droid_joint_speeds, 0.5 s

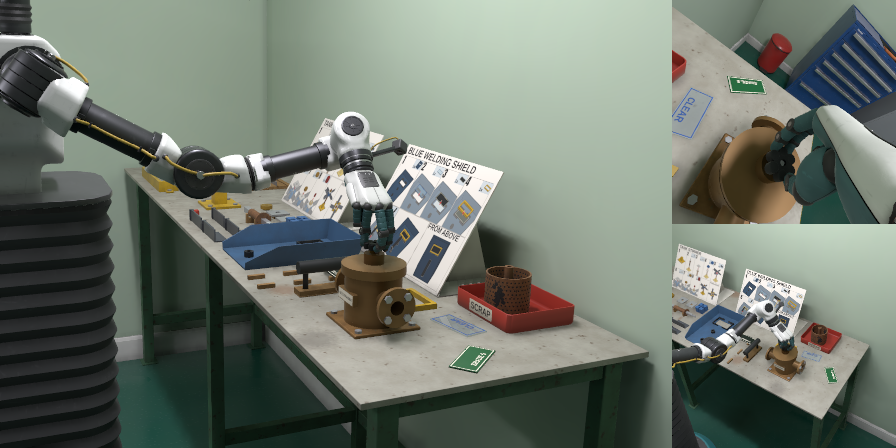R joints 56 6 48 -35 -98 81, 608 -397 163, 0 -1 -100, -3 -100 1, 16, tips -3 33 120, 27 62 126, 9 67 126, -10 41 56, -22 41 51. Torso joints 365. Base. Camera -56 -1767 577, 38 89 -24, 92 -39 2

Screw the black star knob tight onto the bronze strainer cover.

[0.00, 0.00, 0.00, 0.00, 0.00, 0.00, 0.65, -0.034, -0.095, 0.031, 0.015, 0.065, 0.015, 0.002, 0.070, 0.019, 0.003, -0.002, 0.006, -0.001, -0.002, 0.006, 0.000, 0.000, 0.000, 0.000]
